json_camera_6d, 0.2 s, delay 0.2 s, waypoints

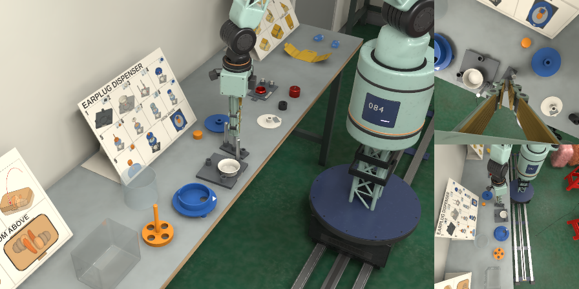R 59 -54 1745, -1 78 62, 23 -60 76, 10. Base. Camera 1141, 0 -78 -62
{"arm": {"position": [0.059, -0.054, 1.745], "rotation": [-0.972, -0.150, 0.179, 0.234, -0.604, 0.762], "gripper": 0.010}, "base": [0.000, 0.000, 0.000]}

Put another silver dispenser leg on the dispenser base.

{"arm": {"position": [0.059, -0.100, 1.707], "rotation": [-0.972, -0.151, 0.179, 0.234, -0.603, 0.762], "gripper": 0.000}, "base": [0.000, 0.000, 0.000]}
